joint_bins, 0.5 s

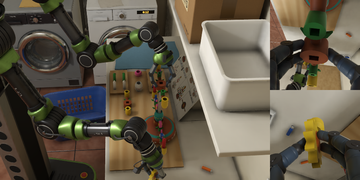R joints 7 19 89 -12 -68 -148, 653 -298 172, 9 13 -99, -82 58 0, 11, tips 0 -16 146, 12 11 146, -12 14 145. L joints -7 24 105 9 -86 -148, 631 67 319, 2 -47 -88, 98 19 -8, 31, tips 0 24 145, 12 -24 146, -12 -24 146. Torso joints 785. Base. Camera 707 -1022 1233, -13 74 -66, 99 17 0

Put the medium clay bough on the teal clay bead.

128 128 128 128 128 128 0 128 128 128 128 129 129 128 129 129 128 107 101 131 177 120 34 128 128 128 128 128 128 128 128 128 128 128 128 128
